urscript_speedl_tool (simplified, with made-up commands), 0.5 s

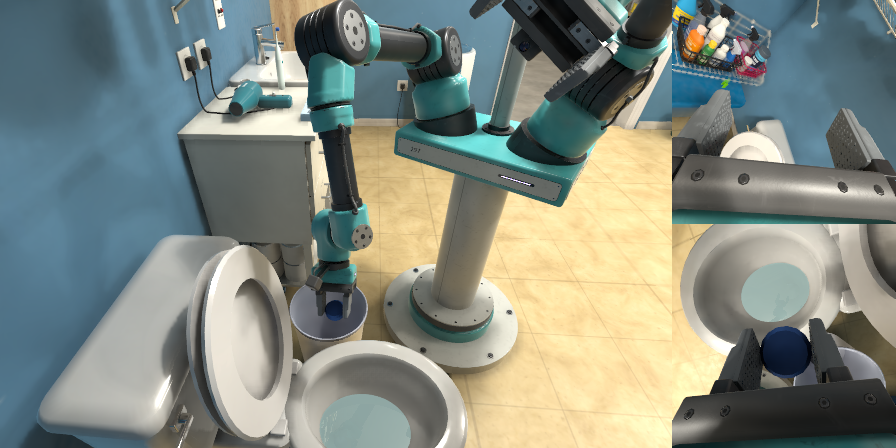R -20 658 534, -2 88 -48, -98 9 20, 47. L 174 69 359, -68 18 -71, -65 -60 47, 94. Camera 868, -1 61 79, 100 2 0

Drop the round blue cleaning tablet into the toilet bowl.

right: speedl(in_tool([-0.010, -0.104, 0.209, -0.09, 0.15, -0.01]), a=5)
right: rq_move(136)
left: speedl(in_tool([0.000, 0.000, 0.000, 0.00, 0.00, 0.00]), a=5)
left: rq_move(0)
